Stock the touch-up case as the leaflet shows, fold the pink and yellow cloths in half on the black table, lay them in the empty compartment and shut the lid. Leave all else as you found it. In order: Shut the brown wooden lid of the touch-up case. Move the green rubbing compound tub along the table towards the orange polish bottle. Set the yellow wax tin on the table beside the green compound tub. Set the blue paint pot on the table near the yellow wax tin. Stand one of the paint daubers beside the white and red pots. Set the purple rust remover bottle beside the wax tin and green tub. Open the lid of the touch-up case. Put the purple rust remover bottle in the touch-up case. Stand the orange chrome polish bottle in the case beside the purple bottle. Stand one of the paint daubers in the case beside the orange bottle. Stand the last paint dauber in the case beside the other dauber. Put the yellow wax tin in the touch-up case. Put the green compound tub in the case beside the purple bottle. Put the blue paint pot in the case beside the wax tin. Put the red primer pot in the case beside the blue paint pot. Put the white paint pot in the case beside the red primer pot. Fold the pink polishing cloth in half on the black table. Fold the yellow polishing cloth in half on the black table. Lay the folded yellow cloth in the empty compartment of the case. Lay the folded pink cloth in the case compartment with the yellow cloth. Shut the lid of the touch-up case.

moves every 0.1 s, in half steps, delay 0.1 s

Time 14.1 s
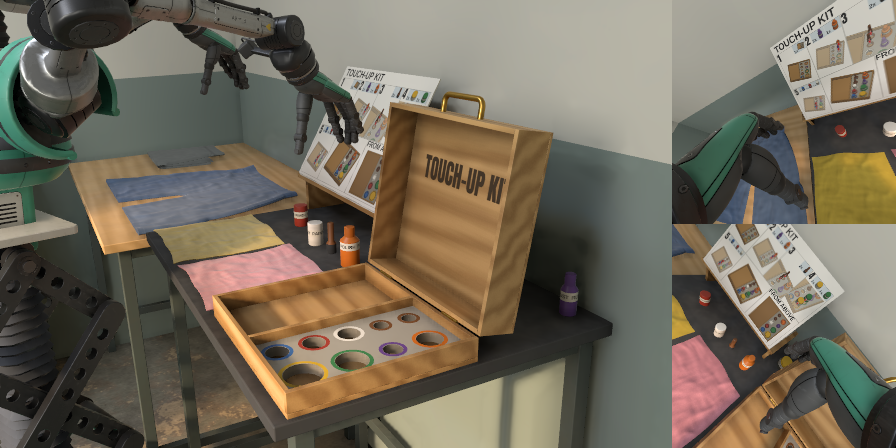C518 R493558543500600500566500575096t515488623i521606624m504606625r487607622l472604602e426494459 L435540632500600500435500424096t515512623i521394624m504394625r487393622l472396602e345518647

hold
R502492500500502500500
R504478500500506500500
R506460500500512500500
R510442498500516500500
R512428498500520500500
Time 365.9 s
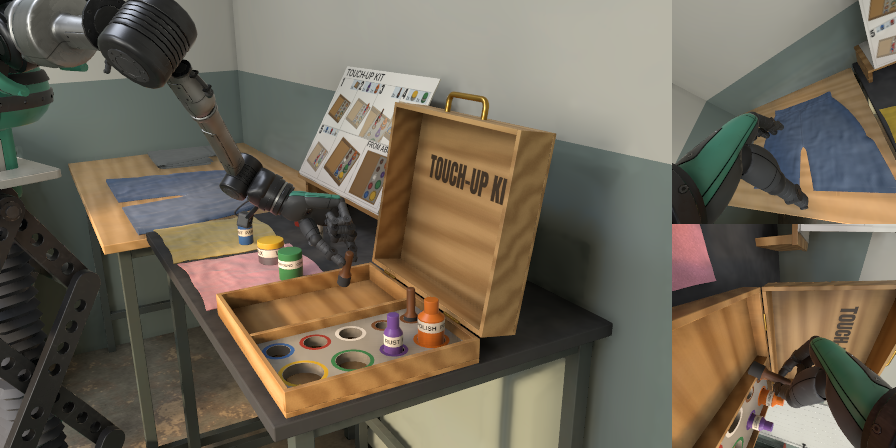C518 R501600506548563439580497560001t515536624i516560625m506544566r490541559l478541553e442507464 L366531681500600500433500425096t515512623i521394624m504394625r487393622l472396602e271512649

R515504466480486485500
R515506468480486485500
R515506470480488485500
R515504470482488485500
R515504472488490490500
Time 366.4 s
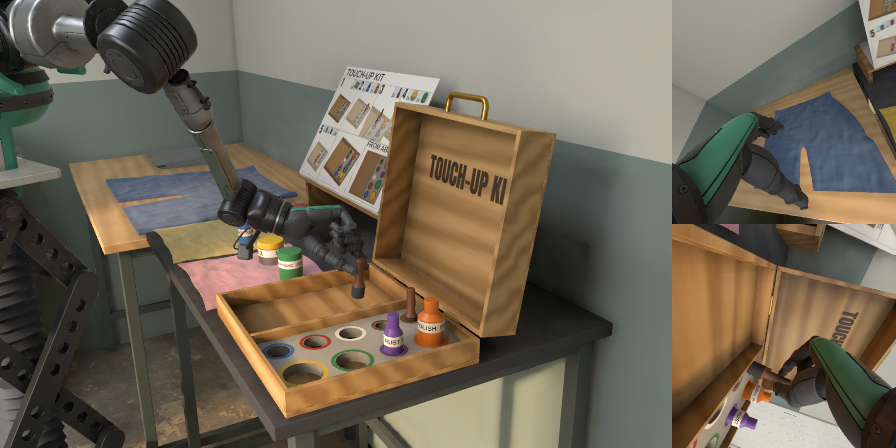C518 R506601498563545436572499570001t515536624i516560625m506544566r490541559l478541553e442508464 L366531681500600500433500425096t515512623i521394624m504394625r487393622l472396602e271512649

R517504470492492492500
R519504471494494492500
R521504469496494492500
R521504469496494494500
R519502471496496494500
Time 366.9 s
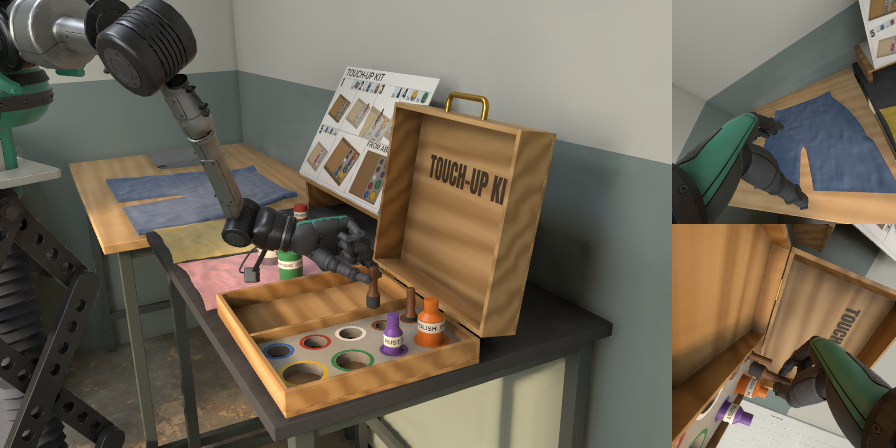C518 R511602490570536439567498575001t515536624i516560625m506544566r490541559l478541553e441509464 L366531681500600500433500425096t515512623i521394624m504394625r487393622l472396602e271512649

R513502478498496496500
R508500486
hold
hold
R500500500
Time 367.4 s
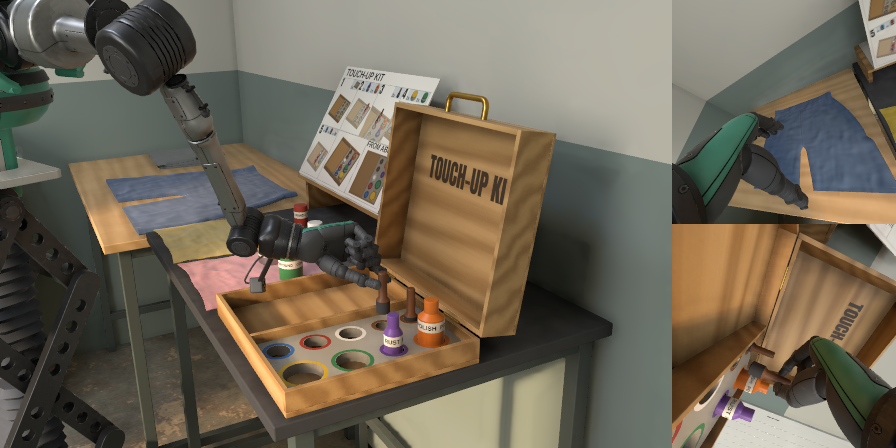C518 R513602486572534440565497576001t515536624i516560625m506544566r490541559l478541553e441509463 L366531681500600500433500425096t515512623i521394624m504394625r487393622l472396602e271512649

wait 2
R500504502498500500500
R500508502
R500510502498500500500
R498510502
R498512504498500500500
R500512504
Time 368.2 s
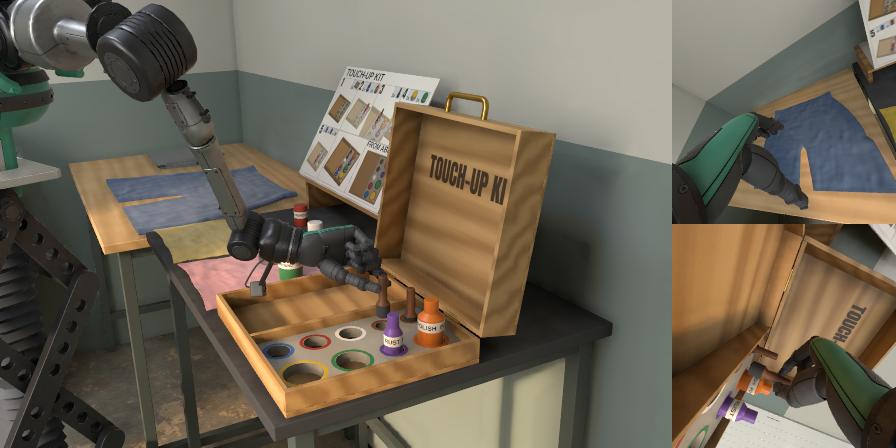C518 R513604486572533439565498576001t515536624i516560625m506544566r490541559l478541553e441511464 L366531681500600500433500425096t515512623i521394624m504394625r487393622l472396602e271512649

R500510502498500500500
R500508502
R500508502
R500506502
R500504500
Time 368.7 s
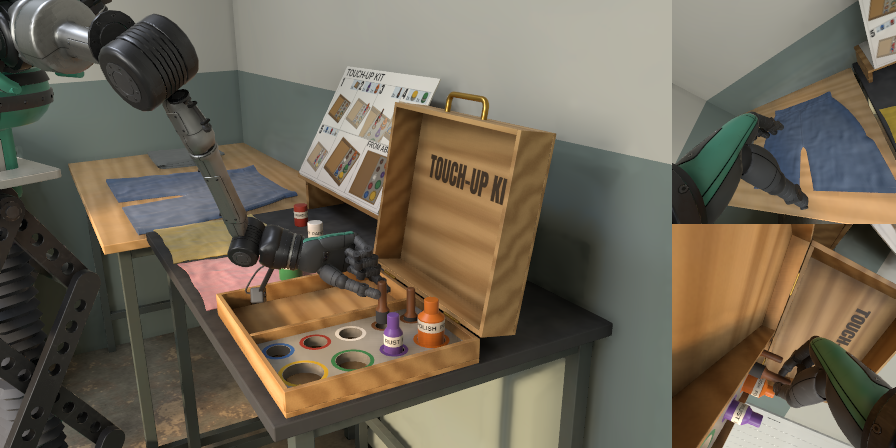C518 R513607487572532439565500576001t515536624i516560625m506544566r490541559l478541553e441514464 L366531681500600500433500425096t515512623i521394624m504394625r487393622l472396602e271512649

R500504500
R500504500
R500504500
R500504500
R498504500
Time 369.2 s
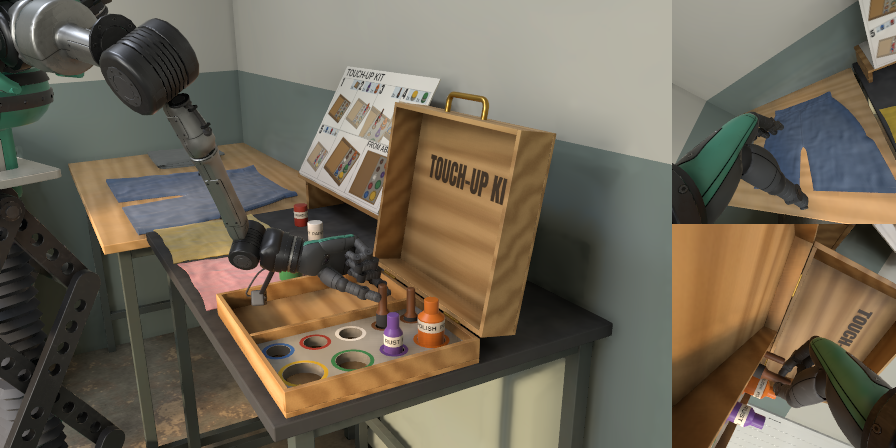C518 R513608487572532439565499576001t515536624i516560625m506544566r490541559l478541553e441516465 L366531681500600500433500425096t515512623i521394624m504394625r487393622l472396602e271512649

R498504500
R500504500
R500506500498500500500t502507498r500501499
R500508500
R500508500
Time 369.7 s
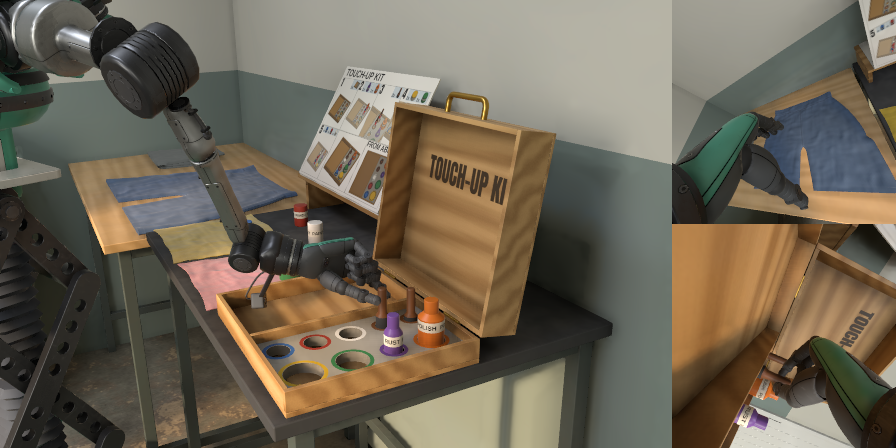C518 R513610487572532439565500576001t516536624i516560625m506544566r490541559l478541553e441517465 L366531681500600500433500425096t515512623i521394624m504394625r487393622l472396602e271512649

R500508500
R500508500
R500508500
hold
hold
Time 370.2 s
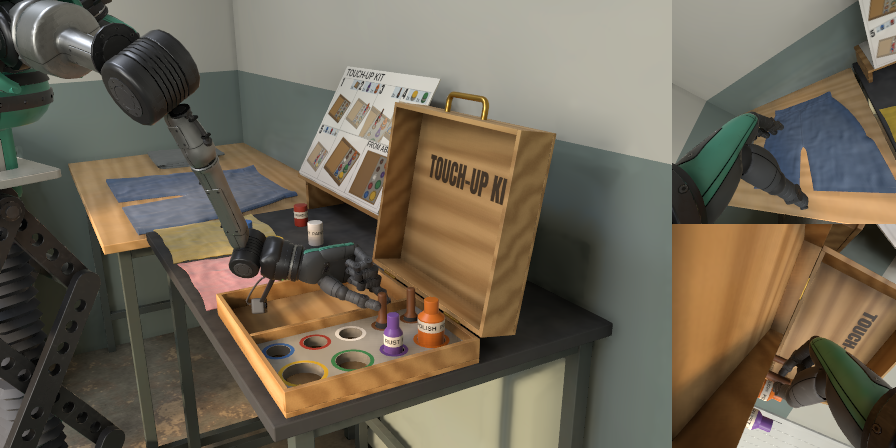C518 R513612487572532439565500576001t516536625i516560625m506544566r490542558l478541553e441519465 L366531681500600500433500425096t515512623i521394624m504394625r487393622l472396602e271512649

hold
Rt500504499i500497499
Rt499500500i500499500
Rt500499500i500501500
Rt500498500i500502500
Rt501498500i500502500
Rt501497500i500503500
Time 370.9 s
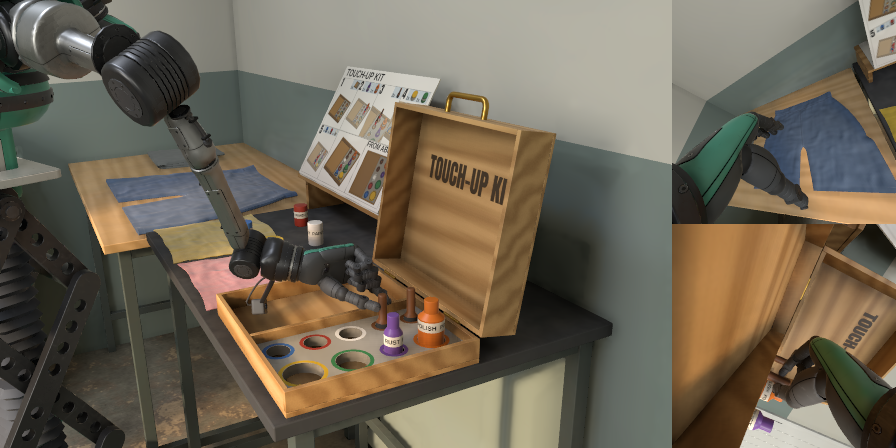C518 R513612487572532439565500576003t516534625i516562625m506544565r490542558l478541553e441519465 L366531681500600500433500425096t515512623i521394624m504394625r487393622l472396602e271512649

Rt500491500i500508500m500500502r500500502l500500502
Ri499506500m500501504r500500503l500500503
Rt499494500m500500504r500500504
Rm500501504r499500503
Rm500500502l500500502
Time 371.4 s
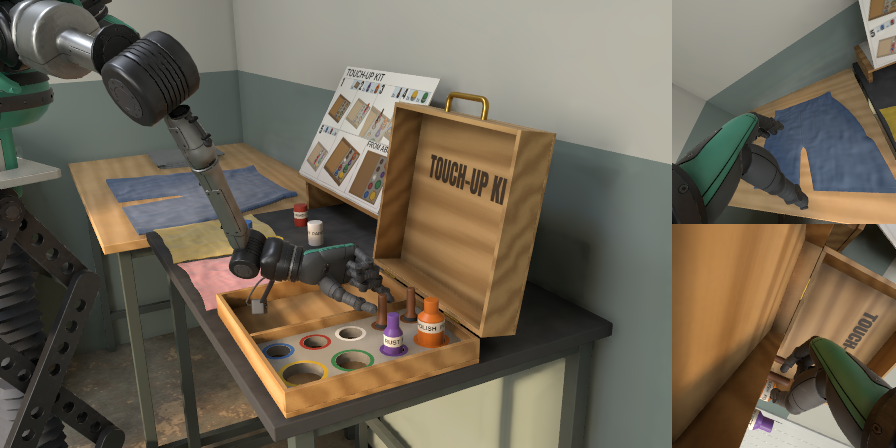C518 R513612487572532439565500576016t516525625i515569625m506544569r490542561l478541556e441519465 L366531681500600500433500425096t515512623i521394624m504394625r487393622l472396602e271512649

Rm500500502r500500502
Rm500500502
Rl500499501
Rm500500502r500499501
Rl501499501
Rr500499501
R498494500m500500501r500499501
R496482504l500499501
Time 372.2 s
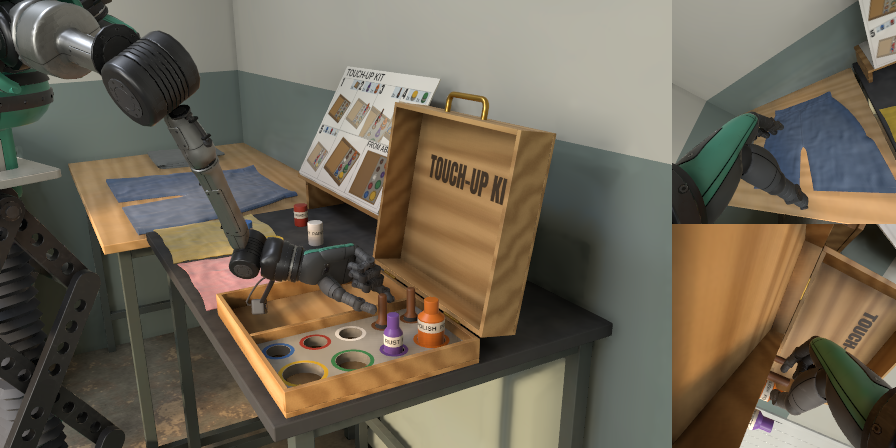C518 R513612487572532439565500576017t515524625i515569625m507544573r490541565l478540559e441519465 L366531681500600500433500425096t515512623i521394624m504394625r487393622l472396602e271512649

R492466506
R488452510
R481446517502502502500
R477448527508506504500
R473456537514510506500
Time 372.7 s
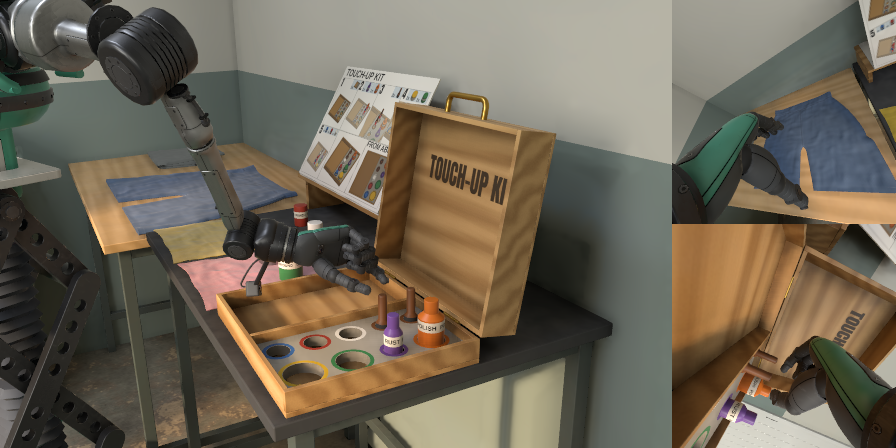C518 R511603489572533439565500576017t515524625i515569625m507544574r490540566l478539560e441511464 L366531681500600500433500425096t515512623i521394624m504394625r487393622l472396602e271512649

R469466547520512509500
R466474555524514511500
R466480557526516513500
R466482557526516513500
R466482555526516511500
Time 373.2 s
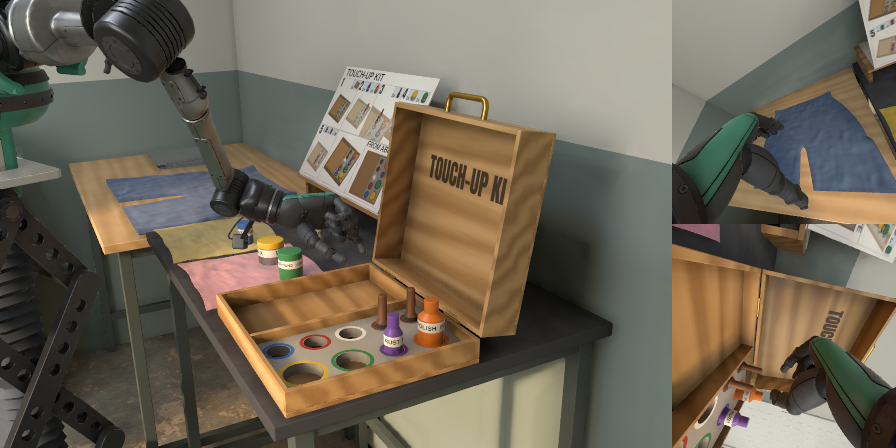C518 R502595502562549438573493568017t515524625i515569625m507544574r490540566l478539560e441505463 L366531681500600500433500425096t515512623i521394624m504394625r487393622l472396602e271512649

R466484555526516511500
R466484555526516513500
R466484557524516513500
R464486559524516513500
R466490559526516513500
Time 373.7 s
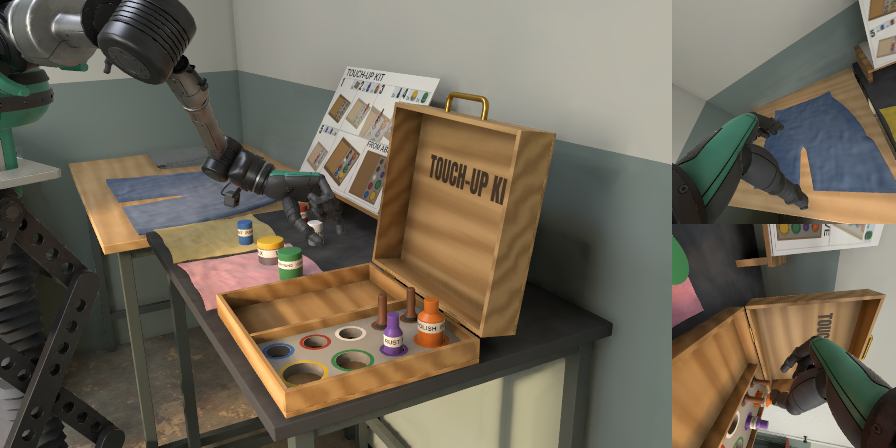C518 R493592516547568444583487554017t515524625i515569625m507544574r490540566l478539560e442506464 L366531681500600500433500425096t515512623i521394624m504394625r487393622l472396602e271512649

R466494559526516513500
R468498559526516511500
R468502561526516511500
R468506563526516513500
R468508563526516513500e509540526
